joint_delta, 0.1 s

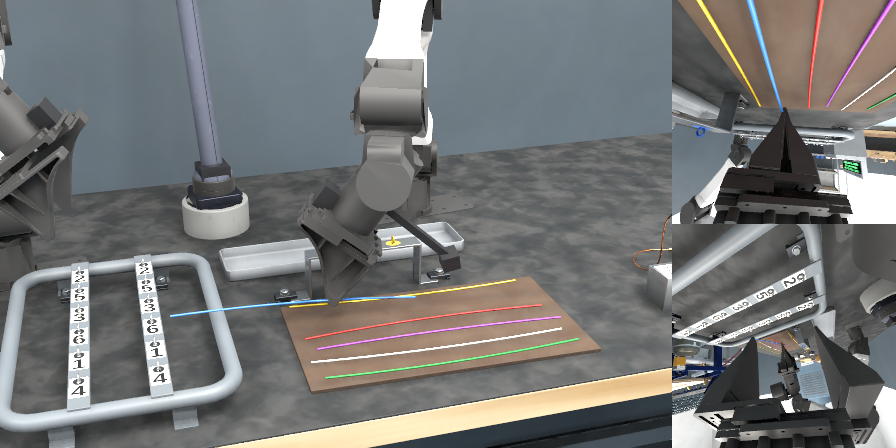R joints -2 -35 128 79 55 -68, 197 -242 983, 14 56 -81, -94 34 8, 75. L joints 30 21 101 51 54 -81, 354 55 888, -21 -55 -81, 92 -39 3, 0. Camera 1214 -282 1377, -86 34 -39, 37 93 -2

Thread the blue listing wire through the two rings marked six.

L496521498504485448510
